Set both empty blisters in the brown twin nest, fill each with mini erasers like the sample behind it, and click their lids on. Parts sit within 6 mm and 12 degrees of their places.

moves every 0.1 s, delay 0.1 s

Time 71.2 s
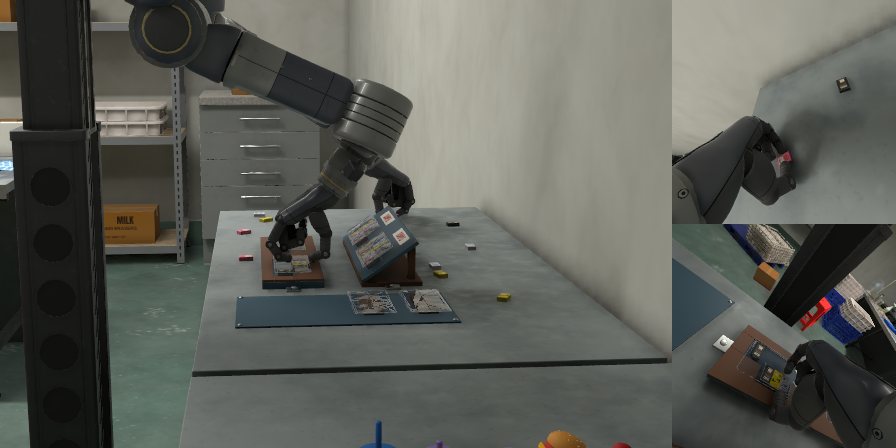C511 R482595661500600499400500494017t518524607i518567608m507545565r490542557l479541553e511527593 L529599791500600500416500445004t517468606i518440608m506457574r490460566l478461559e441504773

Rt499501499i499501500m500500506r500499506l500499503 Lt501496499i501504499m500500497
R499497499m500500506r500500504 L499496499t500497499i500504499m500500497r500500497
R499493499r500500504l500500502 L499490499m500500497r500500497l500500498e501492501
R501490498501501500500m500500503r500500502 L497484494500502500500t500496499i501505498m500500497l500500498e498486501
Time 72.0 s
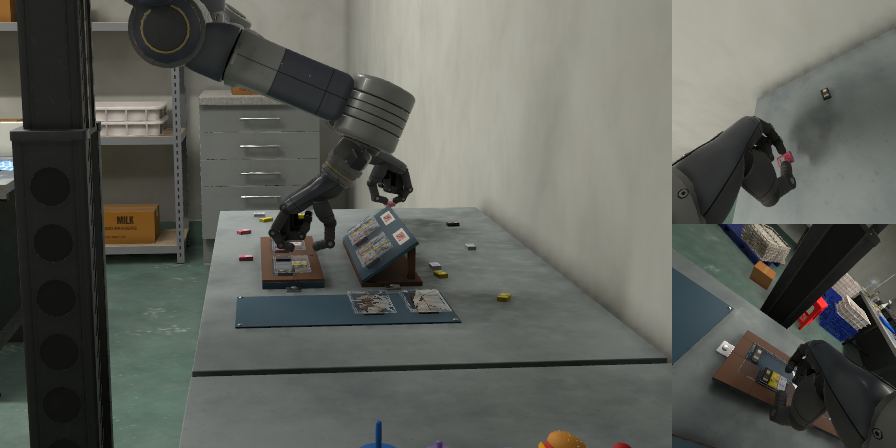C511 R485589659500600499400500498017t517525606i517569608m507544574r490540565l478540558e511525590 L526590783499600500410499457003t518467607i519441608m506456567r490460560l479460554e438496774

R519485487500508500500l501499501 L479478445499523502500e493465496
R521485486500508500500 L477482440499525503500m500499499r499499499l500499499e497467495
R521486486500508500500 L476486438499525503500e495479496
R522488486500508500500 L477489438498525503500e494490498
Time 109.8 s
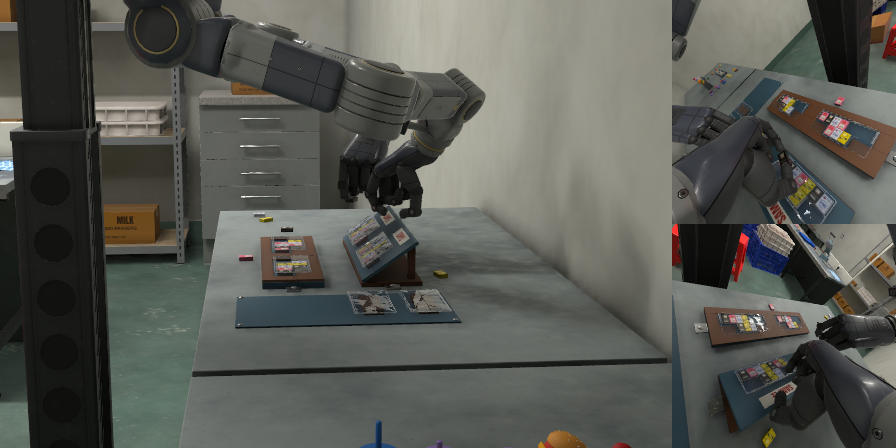C511 R524574657499600499430500571017t517524607i517570608m507544574r490540566l479539560e511519574 L502574696490599504541500591011t518471607i518436608m506455564r490459558l478459552e466506765

R530507499501516499500e500503502 L464512456496536504500e542516464
R528512500501516499500e499505503 L467513460496533503500e539516461
R523519500501516499500 L470516464496531503500e534518458
R518523499500515499500 L473517467496528504500e529519456
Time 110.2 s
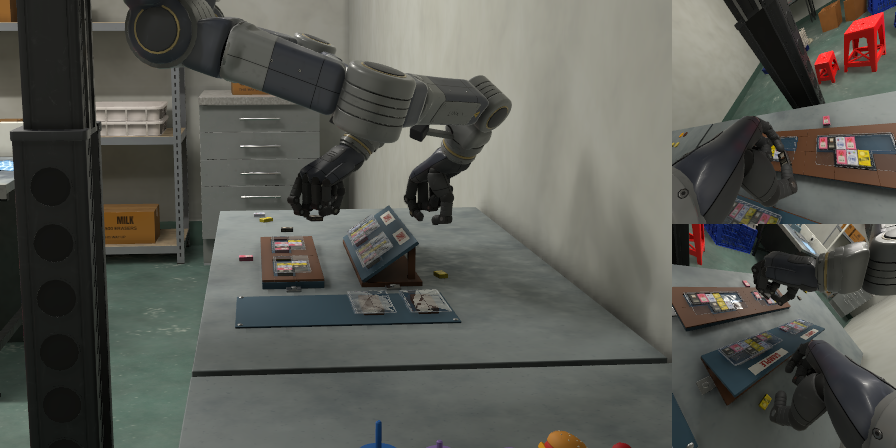C511 R538578657500600499450500586017t517524607i517570608m507544574r490540566l479539560e510520574 L486580676487599505584508554011t518471607i518436608m506455564r490459558l478459552e485512750

R511524499500514500500 L478518473497524503500e523516459
R505522500501512500500 L483517479497520502500e517513463
R501516500501508499500 L487514486498514502500
R499510500500505499500 L492510492498509501500
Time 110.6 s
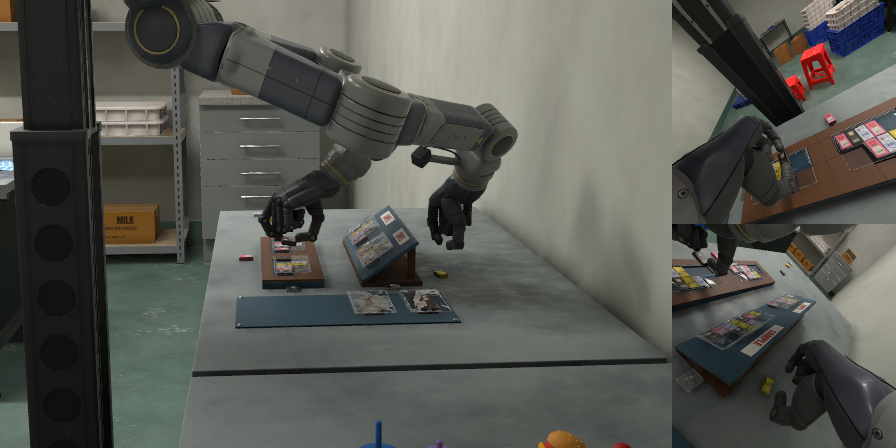C511 R544588657499600500469500595017t517524607i517570608m507544574r490540566l479539560e508525574 L477588664484599506597515518011t518471607i518436608m506455564r490459558l478459552e496519732

R499505500 L496505496499505500500
R499501500500501500500
hold
hold
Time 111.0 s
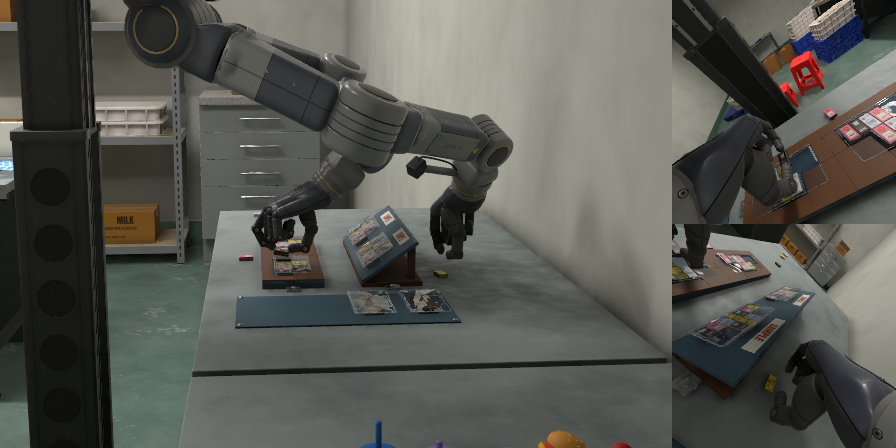C511 R544591657500600500474500597017t517524607i517570608m507544574r490540566l479539560e507527573 L474590661484598506598516509011t518471607i518436608m506455564r490459558l478459552e497521727

hold
hold
L500500501
hold
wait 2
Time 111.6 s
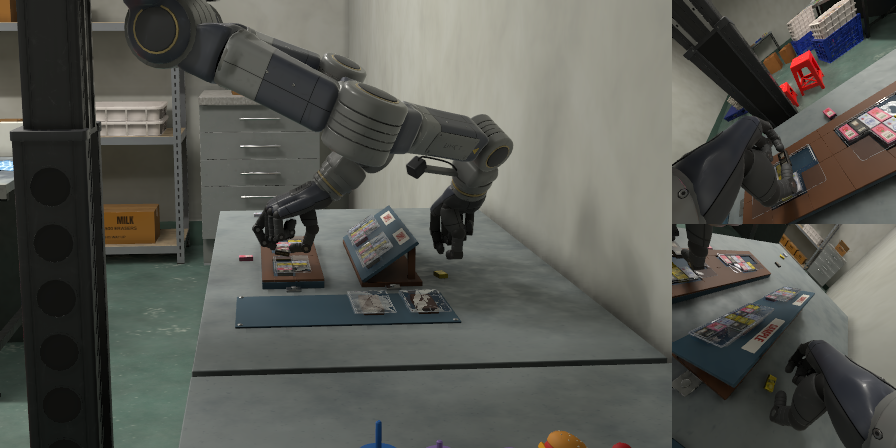C511 R544591657500600500474500597017t517524607i517570608m507544574r490540566l479539560e507527573 L475590662484598506598516509011t518471607i518436608m506455564r490459558l478459552e497521728

R496504500500497500500 L499504501500498500500
R494510501500495500500 L499508501500497500500
R494512501500495500500 L499507501
R495511500500496499500 L500504500
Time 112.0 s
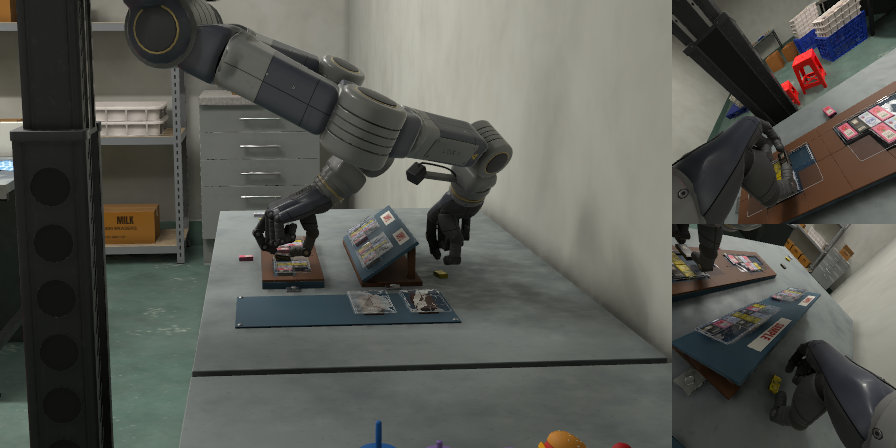C511 R543594657500600500470500595017t517524607i517570608m507544574r490540566l479539560e507528574 L475593662483598506598516512011t518471607i518436608m506455564r490459558l478459552e496522728

R496509500 L501502500500500499500
R498508500500499500500 L502501500500500496500
R499505500 L500501499499500490500
R499502500t501504500i501496500 L498502498498500486500t499498499i500503499r500499500e501490506
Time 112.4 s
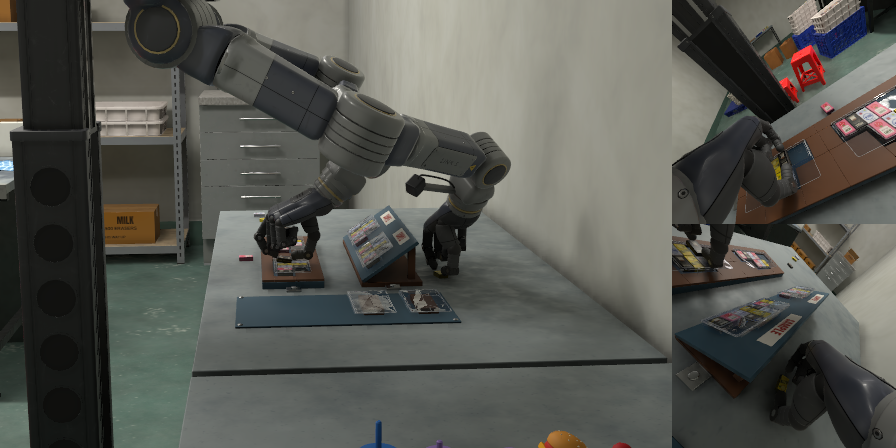C511 R542599657500600500466500594017t517524607i517570608m507544574r490540566l479539560e506530576 L476594662488599506599511512010t518471607i518436608m506455564r490459558l478459552e496523728

Rt501505500i501495500 L498501499498500490500t499499500i500501500
Ri501495500 Lt500501500i500499500r500501500
Ri500495500 Lt500503500i500498500r500501500
Ri500495500 Lt500504500i500496500
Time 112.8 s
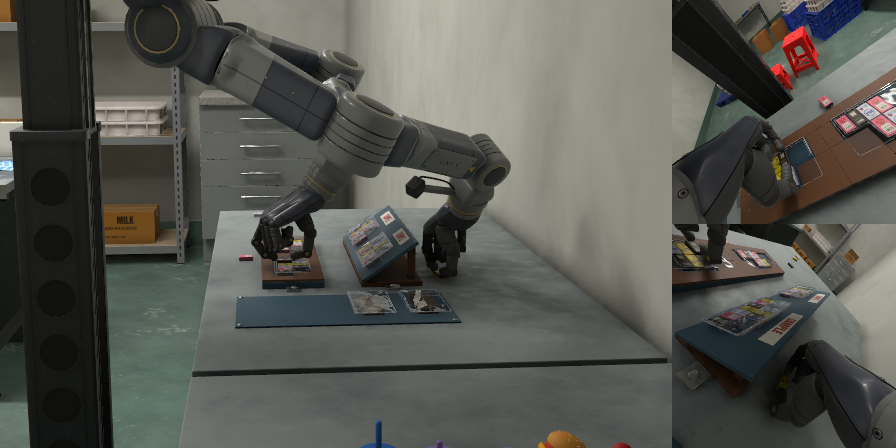C511 R542599657500600500466500594010t518529607i518565608m507544574r490540566l479539560e506531576 L476594661500600504599500512011t517472607i517435608m506455564r490459558l478459552e496520730

Rt499499499i500498499 Lm500501504r500500502l500501502
Rt500502498i501497498m500500497r500500497l500500498 Lm500501507r500500504l500501503
Lm500501507
R499499500t501505498i501496498m500500497r500500497l501500497 Lm500500506
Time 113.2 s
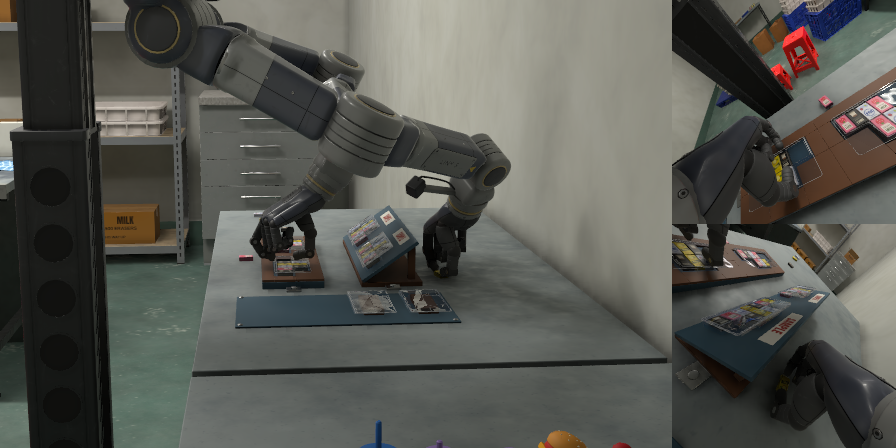C511 R542599657500600500466500594011t517528607i518564608m507544573r490540565l479539559e506531576 L476594661499600504599500512016t517475607i517432608m506457569r490459560l478460554e496520730

R499494500t500504498m500500497r500500497l501501497 L499496500m500500504r500500502l500500502
R500487499500501500500m500500497 L499492501r500500502
R504479496500506500500m500500497r500500497l500500498e503489491 L499492506r500500502
R507472495500513501500m500500497r500500497l500500498e502486485 L499493511r500500502l501500502
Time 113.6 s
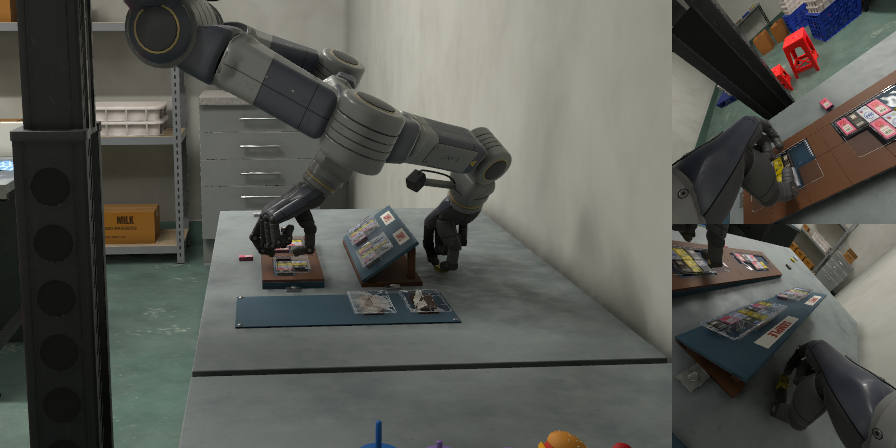C511 R542595657500600500468500595010t518529607i518564608m507544569r490540561l479540555e506530575 L476592662499600504599500512016t517475607i517432608m506457574r490459563l478460557e496519731

R504464497501518502500e500484481 L498494518r500500502
R497459502501521502500m500500497r500501498l500501498e499481479 L498495524r500500502
R485465510500522502500 L498495528l500500501
R474475517500521502500 L498495530e486489526
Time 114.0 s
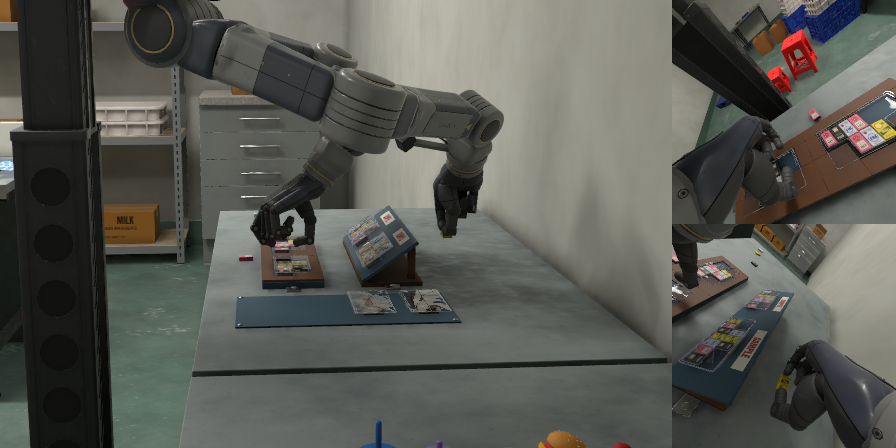C511 R543579656498600501496499600010t518529607i518564608m507544566r490541559l478540553e507522566 L475590671499600504599500512016t517475607i517432608m506457574r490459565l479460558e493516738

R469484520500519502500m500501499r500501499l500501499 L498496531e484489526
R469490520500518503500 L498496532500499500500l501501501e481489526
R470495520500517503500 L498497532e480490524
R471498519500517502500 L498498532500500500500e479490523
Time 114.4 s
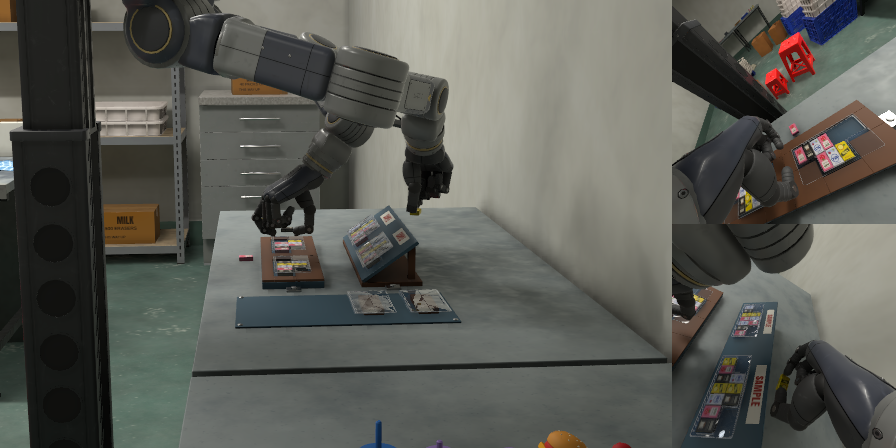C511 R530573665495600502525500597011t518529607i518564608m507545564r490542558l478541552e508514563 L475588685499600503599500513016t517475607i517432608m506457574r490459566l479461559e485512750

R471499519500517502500 L498498533e478489522
R469501521499517502500 L498498534500500500500e476489521
R466503522499519503500 L498499534499500500500e475487520
R464503524500521503500 L498499535
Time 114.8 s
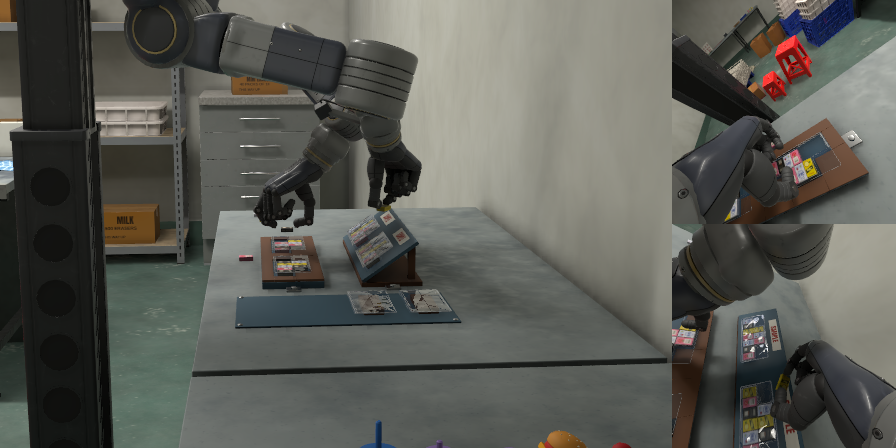C511 R516573674493600502549502587011t518529607i518564608m507545564r490542558l478541552e511513570 L474587700500600502599500513016t517475607i517432608m506457574r490460566l479461560e475507760

R462505526499523502500 L498499537
R461508526498524502500 L498500538
R462509526499523503500 L498501538500500500500e476487512
R464509524499522503500 L498500539
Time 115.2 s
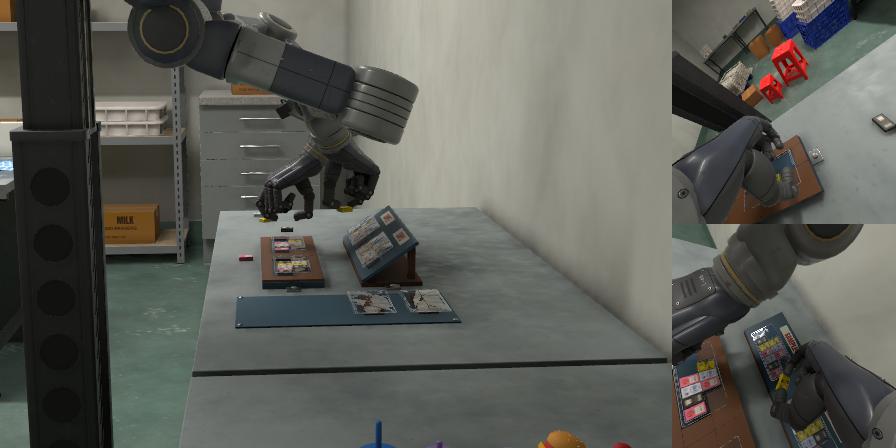C511 R499576686489599504575506566011t518529607i518564608m507545564r490542558l478541552e512522589 L473588717499600501599500513016t517475607i517432608m506457574r490460566l479461560e462502768

R466510522498521502500 L498501538
R467512521498520502500e485512551 L499502538500500499500
R467514521499519503500e481511548 L498503538
R468514520499519503500e477512544 L498503537500500500500
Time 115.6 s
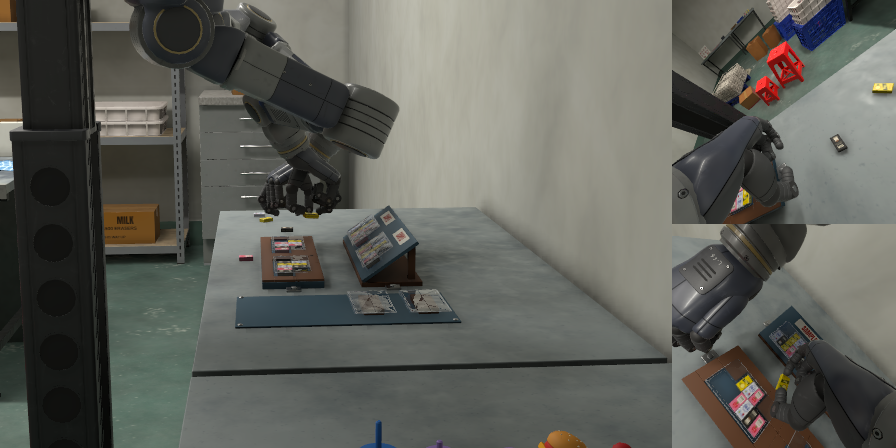C511 R484582696487599505592511539011t518529607i518564608m507545564r490542558l478541552e507530612 L473588735500600500599500513016t517475607i517432608m506457574r490460566l479461560e451497772

R472515517498518502500e476511538 L498504532
R477515514498515502500e478508530 L498504526
R484513509499511502500 L499504518
R490510505500507501500 L500503512500500500500
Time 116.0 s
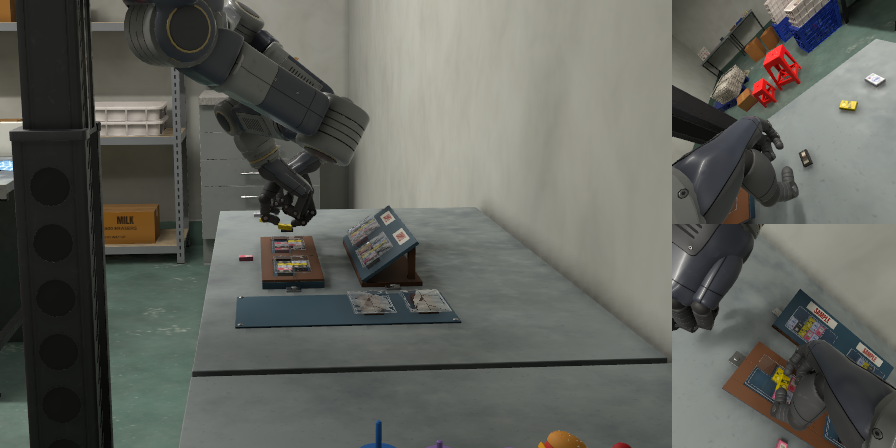C511 R473588703484599505598515514011t518529607i518564608m507545564r490542558l478541552e497534629 L472590749500600500599500513016t517475607i517432608m506457574r490460566l479461560e445495773

R495505502500504501500 L500501505
R498501500500501500500 L499500500
hold
L499499499
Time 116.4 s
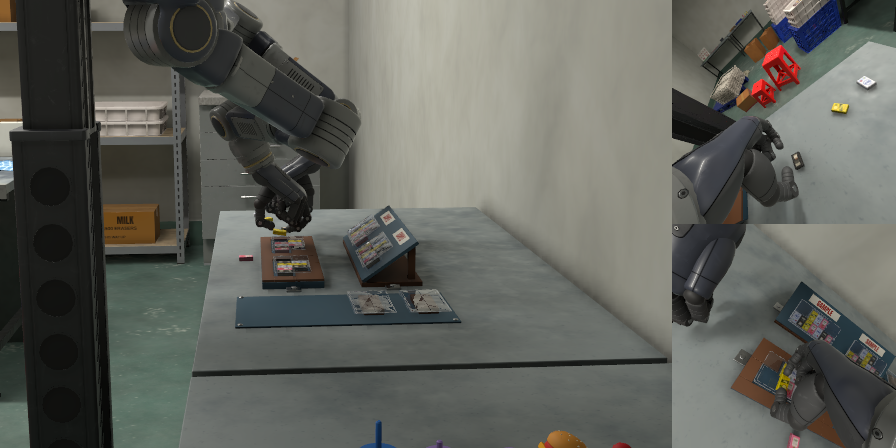C511 R471591704484599506598516509011t518529607i518564608m507545564r490542558l478541552e493536632 L472591751500600500599500513016t517475607i517432608m506457574r490460566l479461560e444496773

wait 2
R500504499 L499504501500502500500
R499508499e499502500 L498510503500504500500e500510500
R499507499500501500500 L498512504500504500500e498515500
R500504499 L499511503500504499500e497514500
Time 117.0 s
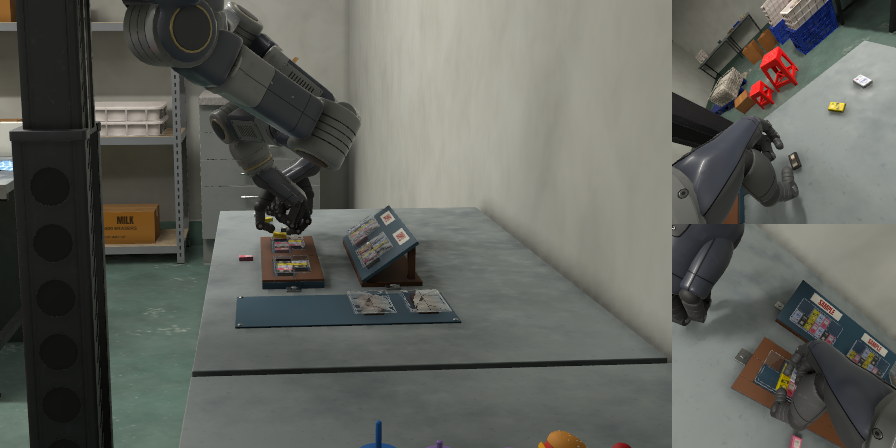C511 R471592704484599506598515509011t518529607i518564608m507545564r490542558l478541552e493536632 L472594752500600500600500510016t517475607i517432608m506457574r490460566l479461560e444498773

R501502499500500499500 L499509501e498509500
R502500498500500497500 L499507499501500500500
R500500498499500491500 L499504499
R498502498498500486500t499502499i500496499 L499502499t500495500i500505500
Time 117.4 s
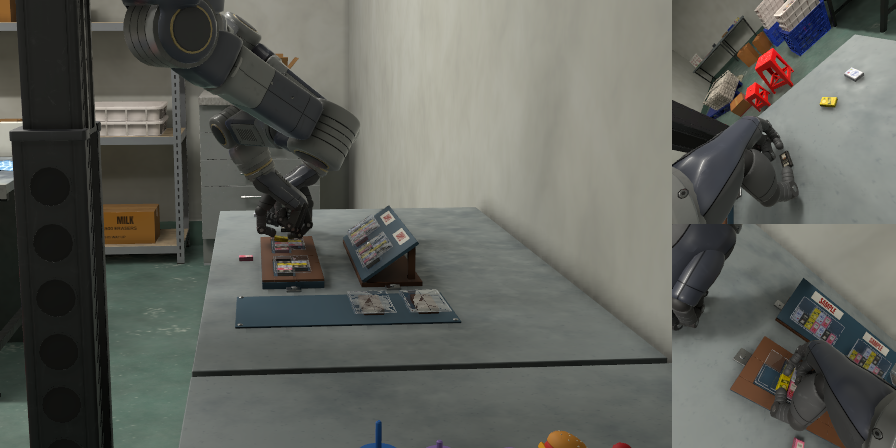C511 R472594704486599506599514508011t518529607i518564608m507545564r490542558l478541552e493537632 L472598753500600500600500506016t517475607i517432608m506457574r490460566l479461560e443502773

R498501498499500490500t500501500i500499500
R499500498500500496500t500499500i500501500 Li500506500
Rt500497500i500502500 Lt500497499i500504499
Rt500496501i500504500 Lt500501499i500502499
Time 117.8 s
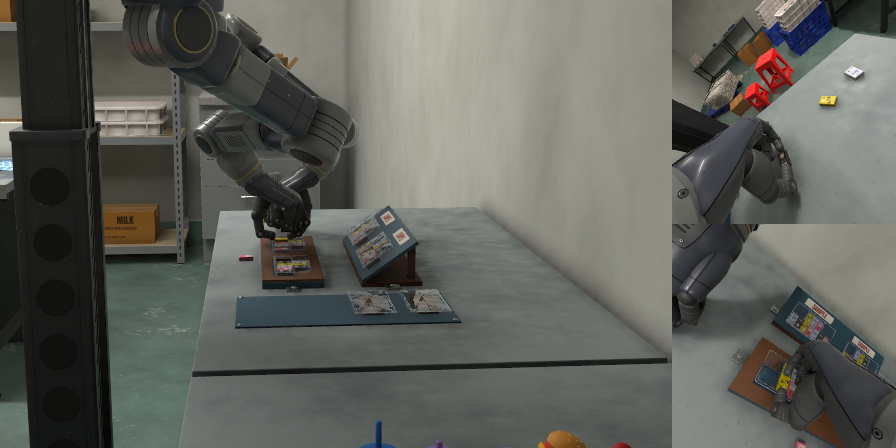C511 R472594704500600504600500508011t518528607i518564608m507545564r490542558l478541552e490536636 L471599753500600500600500507010t517472607i517436609m506457574r490460566l479461560e443503773

Rt500497500i500504500m500499503r500500502l500499502 L500500499t500498498i501504497m500500498r500500498l500499498
Ri499503500m500499506r500497503l500499504 Lm500500497r500500497l501500497
Rm500499507r500499506 Lt501496498i501505498m500500497
R499499500m500500506l500500503 L499498499m500500497r500500497l501500497
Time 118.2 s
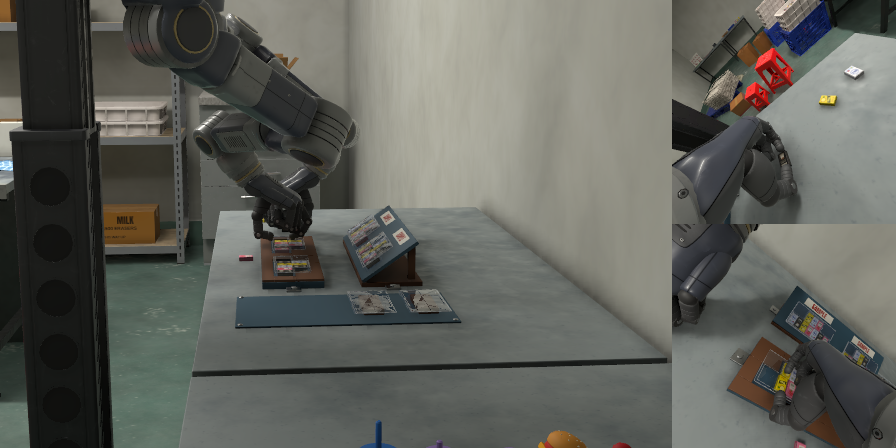C511 R472595704500600504600500508016t518525607i518568608m507544567r490541559l478541554e490536636 L472599753500600500600500507010t517472606i518436608m506457572r490460564l479461558e444503773

R499495499t499500500m500500504 L499493499t500497499m500500497r500500497
R500490498t500504500i501496500m500500503r500500503l501499504 L499489498m500500497l500500498
R504485491t500503499i501497499m500500501l501499503 L499488496m500500497r500500497l500500498
R509482483499500500500t500503500i500497500m500500501 L499489492500500501500
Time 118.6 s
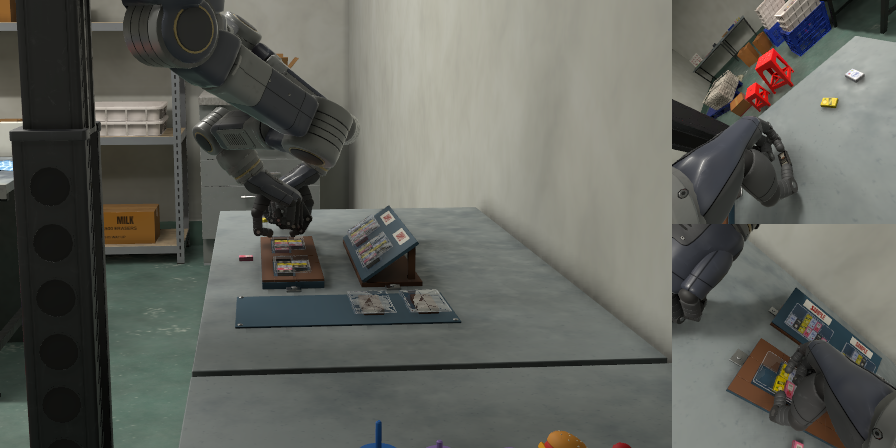C511 R472592704500600504600500508016t517525607i517568608m507543573r490541564l478540557e491536636 L472597753500600500600500506010t518472607i518436608m506457569r490460561l479461555e443501773

R515478473t500501499i500498499e520492479 L499489487501500502500t500497498m500500497r500499498l500499498
R519475464t500503499i500497499m500500497r500500498l500500498e525491470 L499489482501500502500
R523475456499500500500t500499500i500499500m499500500r500500501l500499500e526493461 L499489478501500502500
R526476451t500501499i500497499m500500499r500500499l500500499e524493454 L499490476501499503500m500499499r500499499l500499499
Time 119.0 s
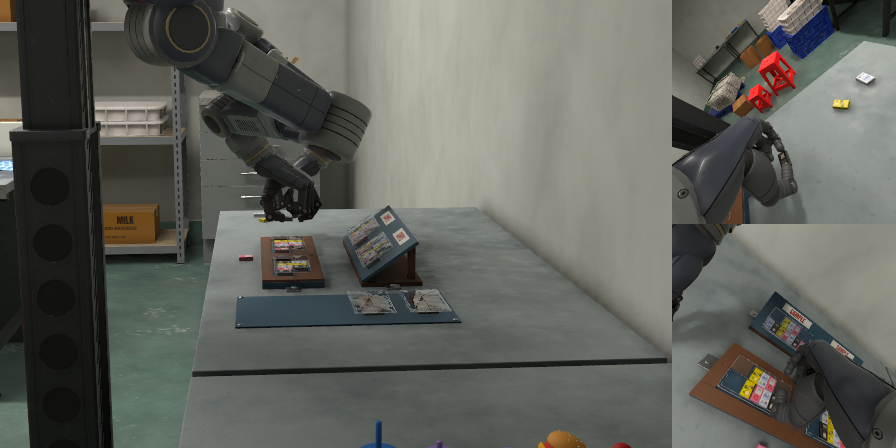C511 R479583693500600504600500508010t517529606i518565607m507543574r490540565l479540559e499533627 L471592748498600501600502506010t518472607i518436608m507456565r490459559l479460553e445499773

R527479449t500500501i500501501m500500502r500500501l500500501e521491449 L499492474501499503500
R527482450499500500500e517490446 L499494473501500503500
R526484453498500500500t500500501e512489446 L499495474501500502500
R524486455e507488446 L498496474501500502500
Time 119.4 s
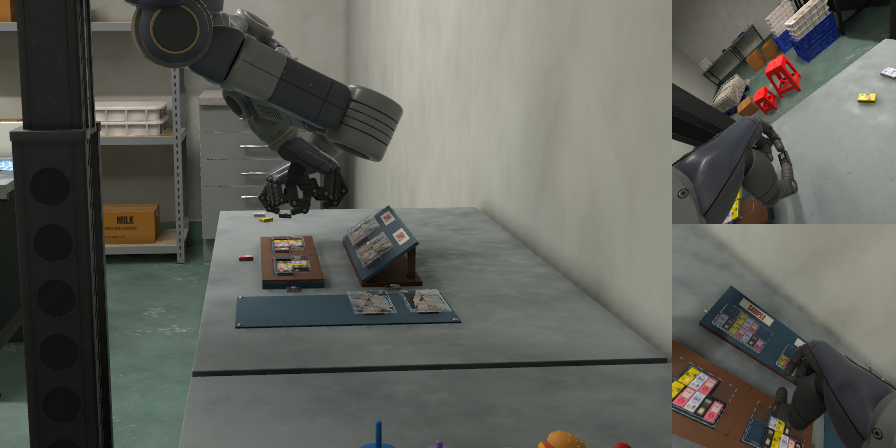C511 R491573671500600503600500509009t517529606i518564608m506543574r490540565l478539559e509529604 L471588737493600503600506507011t518472607i518436608m506456564r490458558l478459552e451501772

R522489457e503487446 L498498473501499503500
R522491459e497487446 L499499473
R522492460499500500500e492486446 L499499474500500502500
R521493461e487485447 L499500474501500503500
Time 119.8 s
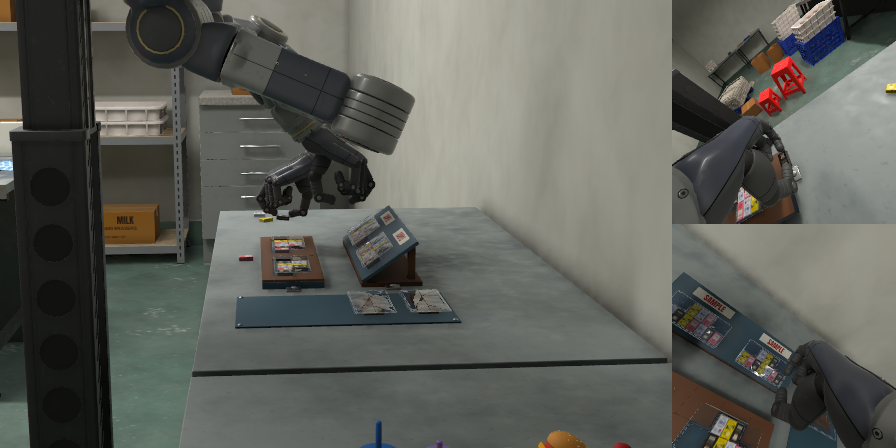C511 R502568652500600502600500509010t517529607i518565608m506543574r490540566l478539559e510524579 L471587725490599504599510508011t518472607i518436608m506456564r490458558l478459552e458504769

R520495462499500500500e483485448 L499502475501499503500
R520497462e477486450 L499503477501499502500
R518499466e476486456 L499504480
R515500471 L498505483500500501500
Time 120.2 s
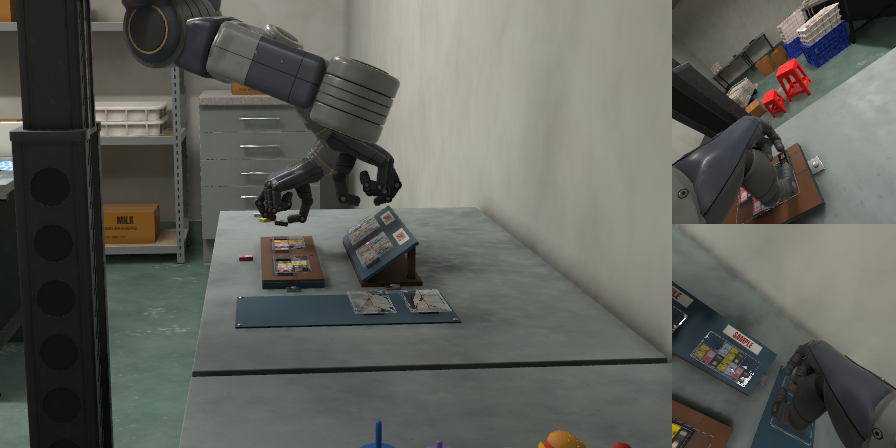C511 R512566635499600500600501509010t517529607i518565608m506543574r490540566l478539559e503517556 L471588714486599505599514509011t518472607i518436608m506456564r490458558l478459552e466509765

R511502479499500499500 L499504488500500502500
R507503486 L499503492
R503502493 L499502497
R500500498500500500500
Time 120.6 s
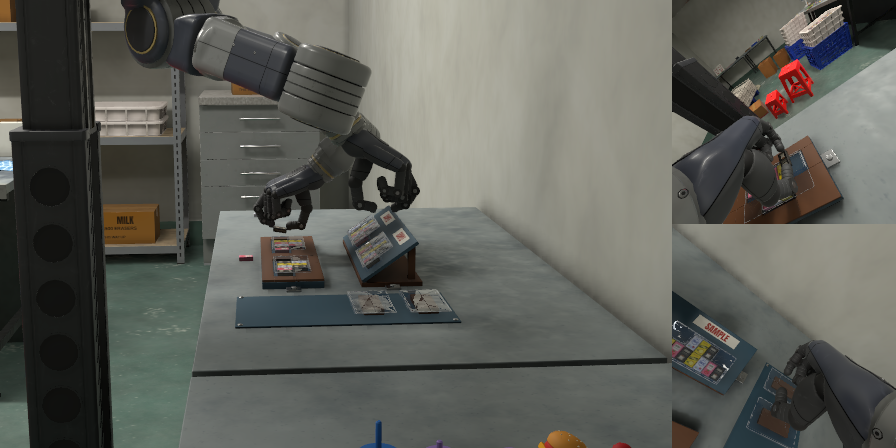C511 R517567625500600500600500509010t517529607i518565608m506543574r490540566l478539559e495514544 L471590708484598506598516509011t518472607i518436608m506456564r490458558l478459552e470512762

hold
hold
L500504499
L500508499500501500500
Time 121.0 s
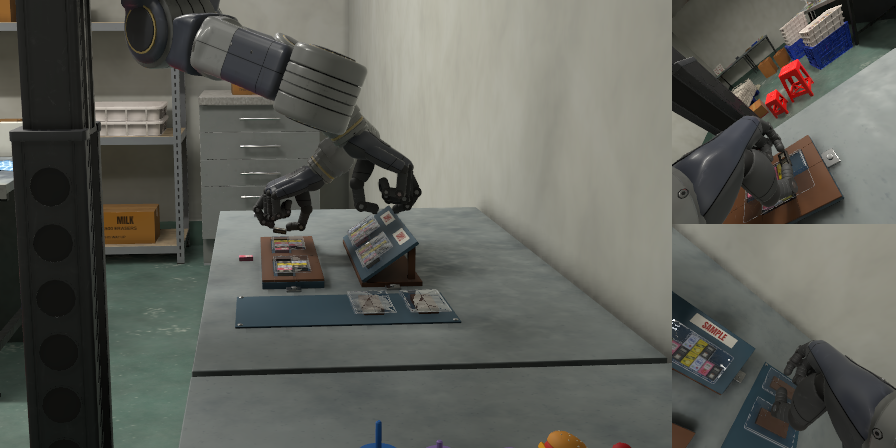C511 R517567625500600500600500509010t517529607i518565608m506543574r490540566l478539559e494514543 L471590708484598506598516509011t518472607i518436608m506456564r490458558l478459552e470512762

L499507500
L499504500
L501502500500500498500
L502500499500500496500
